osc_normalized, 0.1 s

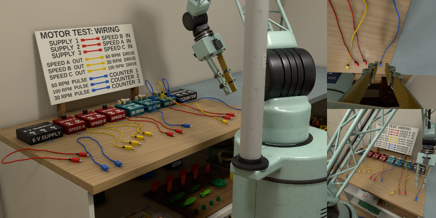R 495 -402 98, -50 -11 -86, 1 -99 12, 30. Camera -522 988 489, 69 -67 -27, -70 -71 -2

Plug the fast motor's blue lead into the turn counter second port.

[-0.046, -0.022, -0.032, 0.033, 0.110, -0.036, 0.66]
